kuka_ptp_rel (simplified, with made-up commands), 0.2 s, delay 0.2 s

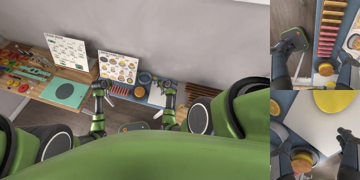R joints 20 -9 102 33 -61 126, 467 -302 75, 9 -1 -100, -90 -42 -8, 119, tips 0 -68 146, 12 68 147, -12 68 147. L joints -4 -6 111 15 -68 158, 485 166 143, 0 0 -100, 91 -42 0, 116, tips 0 67 145, 12 -66 146, -12 -66 146. Torso joints 770. Base. Camera 92 -8 933, 41 -6 -91, -14 -99 0

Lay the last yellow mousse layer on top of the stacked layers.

R: PTP_REL {A1 2.70, A2 2.37, A3 -3.29, A4 -1.03, A5 0.17, A6 1.20}
R: GRIP(118.5)
L: PTP_REL {A1 0.05, A2 -0.05, A3 0.05, A4 0.05, A5 0.00, A6 -0.05}
L: GRIP(116.3)
